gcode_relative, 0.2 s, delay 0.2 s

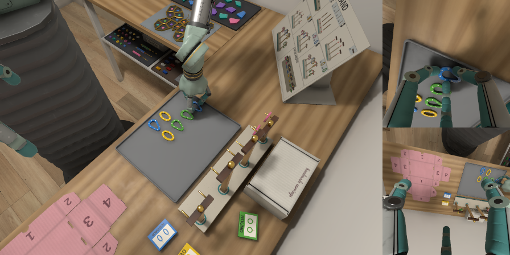R 452 22 436, 0 0 -100, 0 100 0, 142, tips 0 -82 147, 71 41 147, -71 41 147. L 297 433 21, 0 0 -100, 27 96 0, 30, tips 0 23 147, 19 -11 147, -20 -12 147. Base. Camera 742 191 690, -46 23 -86, 50 87 -3

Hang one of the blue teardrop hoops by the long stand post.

T2 G91 G1 X0.1 Y0.4 Z2.7 A0.0 B0.0 C0.0 S8.0
